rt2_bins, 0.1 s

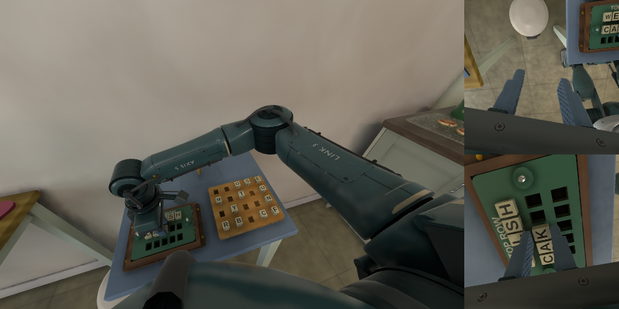R 360 108 53, -1 -1 -100, -100 -1 1, 24. L 342 335 283, 0 1 -100, -32 -95 -1, 44. Base. Camera 110 -24 498, 72 -22 -65, -29 -96 0

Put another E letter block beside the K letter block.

0 131 119 136 128 128 128 200 128 128 128 128 128 128 154 128 128 128
